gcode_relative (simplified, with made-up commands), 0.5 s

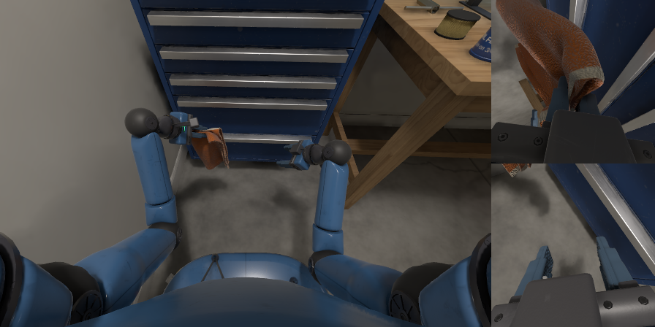R 553 -150 279, 50 49 -72, 85 -44 29, 60. L 585 154 378, 54 -48 -69, 75 -9 65, 14. Base. Head 0 55. Camera 102 0 872, 57 0 -82, 0 -100 0

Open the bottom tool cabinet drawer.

T1 G91 G1 X16.5 Y-3.6 Z-17.8 A-11.3 B-13.0 C-0.1 S59.8
T2 G91 G1 X5.2 Y8.8 Z22.3 A0.4 B-2.8 C0.1 S8.0
